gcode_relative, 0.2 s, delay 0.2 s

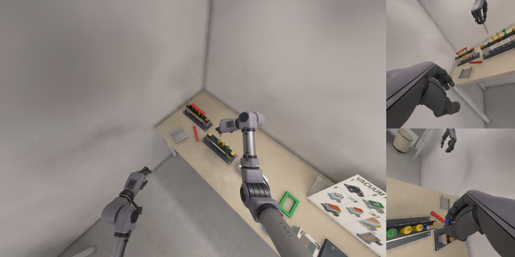R 583 -183 259, 30 2 -95, -7 100 0, 12, tips 15 32 124, 21 58 126, 5 60 125, -12 43 56, -28 41 51. L 324 255 208, 33 -9 -94, -91 24 -34, 38, tips 15 -20 125, 23 -73 125, 5 -73 125, -11 -40 66, -27 -37 59. Base. Head 0 62. Camera 224 0 968, 47 0 -88, 0 -100 0

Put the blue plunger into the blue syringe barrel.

T1 G91 G1 X3.2 Y3.9 Z-10.0 A0.0 B0.0 C0.0 S0.1
T2 G91 G1 X0.0 Y0.0 Z0.0 A0.0 B0.0 C0.0 S37.8
